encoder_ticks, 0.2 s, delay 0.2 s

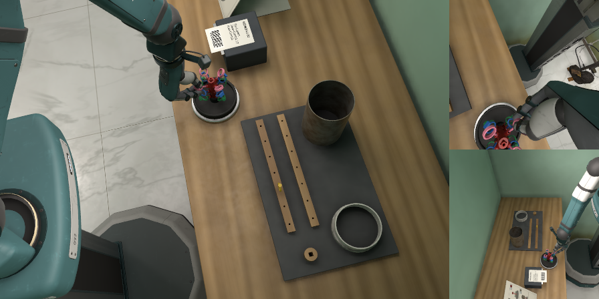R joints -46 44 113 26 -159, 392 303 122, 52 22 -83, -75 -35 -56, 0, tips 15 41 124, 24 51 125, 6 53 126. Torso joints 791. Base. Camera 418 -187 945, 1 36 -93, 97 -22 -8
1528,2552,3334,2341,240,0,15,41,124,24,51,125,6,53,126,791,0,0,2048

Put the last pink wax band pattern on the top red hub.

1528,2558,3328,2341,241,0,16,48,122,23,48,124,6,48,124,791,0,0,2048
